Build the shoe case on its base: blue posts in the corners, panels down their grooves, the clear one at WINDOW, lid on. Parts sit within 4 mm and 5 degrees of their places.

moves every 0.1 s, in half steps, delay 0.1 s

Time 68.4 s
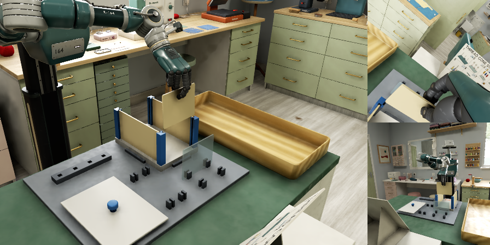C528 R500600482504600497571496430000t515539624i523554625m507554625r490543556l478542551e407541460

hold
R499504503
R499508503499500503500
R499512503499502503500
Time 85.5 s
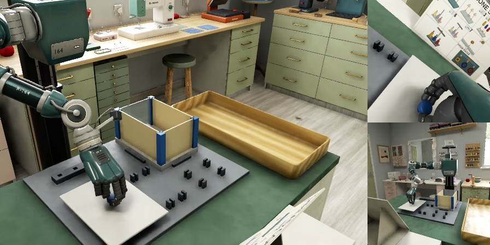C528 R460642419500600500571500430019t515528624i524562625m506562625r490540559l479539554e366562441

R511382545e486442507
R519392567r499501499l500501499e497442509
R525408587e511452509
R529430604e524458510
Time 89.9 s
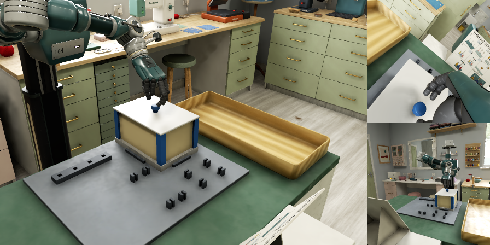C528 R480611501499600499571500429048t514514625i524578626m506578626r490541560l479539555e407538461

R420430528r500500502l500500502
R424452527r500500502
R446470520r500500502l501500502
R473486513r500500502
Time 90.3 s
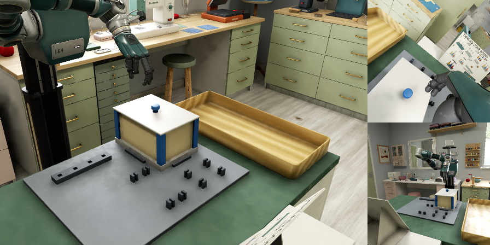C528 R466596505499600499571499429060t514509625i524584626m507584625r490540564l478539558e397528460

R490496507l500500502
Rl500500501
hold
hold
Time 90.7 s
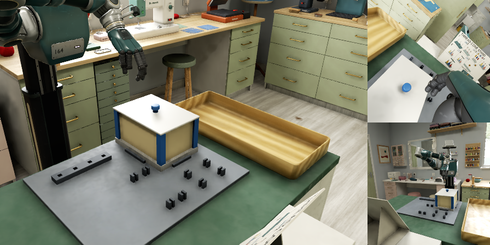C528 R462594506499600499571500429060t514509625i524584626m507584625r490540566l479539560e395527460

hold
hold
hold
hold
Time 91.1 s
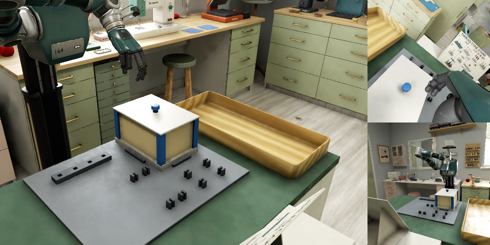C528 R462594506499600499571500429060t514509625i524584626m507584625r490540566l479539560e395527460

hold
hold
hold
hold
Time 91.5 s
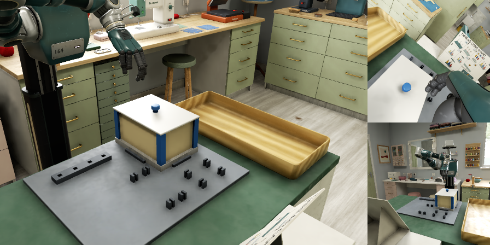C528 R462594506499600499571500429060t514509625i524584626m507584625r490540566l479539560e395527460

done
